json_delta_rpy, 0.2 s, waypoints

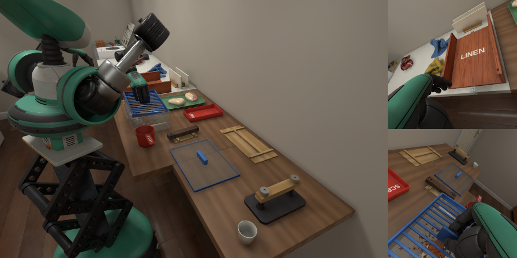R 359 -102 134, 12 -5 -99, -33 -94 1, 1, tips 15 37 124, 20 53 126, 5 51 125, -13 48 121, -27 49 110. L 345 391 202, 0 0 -100, -100 0 0, 96, tips 15 12 123, 21 -106 124, 4 -106 125, -13 -107 122, -28 -104 102. Base. Camera -291 -859 560, 69 49 -53, 58 -81 0

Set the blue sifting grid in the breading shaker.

{"right": {"position": {"x": -0.5, "y": 1.3, "z": -13.5}, "rotation": {"roll": -3.2, "pitch": -1.2, "yaw": 0.0}, "grip": 0.00, "thumb": {"thumb_x": 1.0, "thumb_y": 19.5, "thumb_z": -7.7}, "index": {"index_x": 0.0, "index_y": -14.5, "index_z": -6.0}, "middle": {"middle_x": 0.1, "middle_y": -2.8, "middle_z": -1.4}, "ring": {"ring_x": 1.0, "ring_y": -2.8, "ring_z": -1.3}, "little": {"little_x": -0.8, "little_y": 0.7, "little_z": 0.0}}, "left": {"position": {"x": 0.0, "y": 0.6, "z": -0.3}}, "base": {"forward": 0.1, "left": 0.0, "turn_left": 0.0}}
